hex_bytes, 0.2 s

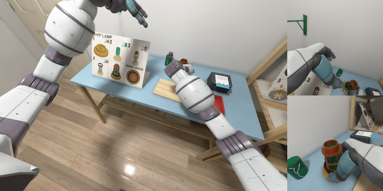R 277 527 648, -1 78 63, 100 -5 8, 81, tips 22 7 153, 34 108 155, 9 108 154. L 2 194 659, 77 64 2, 3 0 -100, 95, tips 21 0 153, 29 -115 155, 6 -115 155. Base. Camera 570, 0 78 63, 100 0 0

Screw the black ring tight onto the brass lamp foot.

7FD7F97FD7657EA8CA733800800800800800800800800800800800800800800800349800800800800800800800800800800800800
